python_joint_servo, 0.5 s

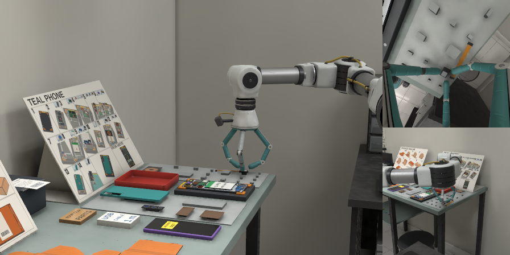R joints 119 70 -104 104 -85 90 -61, 524 -335 -5, 0 0 -100, 7 -100 0, 29, tips 0 -21 167, 18 10 167, -18 11 167. Torso joints 186. Base. Camera 153 1343 476, 30 -93 -19, -95 -30 0
arm.servo_j([2.081, 1.227, -1.815, 1.819, -1.479, 1.569, -1.057])
arm.gripper.move(0.029)
arm.move_thumb(0.000, -0.021, 0.167)
arm.move_index(0.018, 0.010, 0.167)
arm.move_middle(-0.018, 0.011, 0.167)
torso.move(0.186)
base.move(0.000, 0.000, 0.000)

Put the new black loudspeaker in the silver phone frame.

arm.servo_j([2.070, 1.229, -1.817, 1.821, -1.485, 1.558, -1.057])
arm.gripper.move(0.026)
arm.move_thumb(0.000, -0.018, 0.167)
arm.move_index(0.016, 0.009, 0.167)
arm.move_middle(-0.016, 0.010, 0.167)
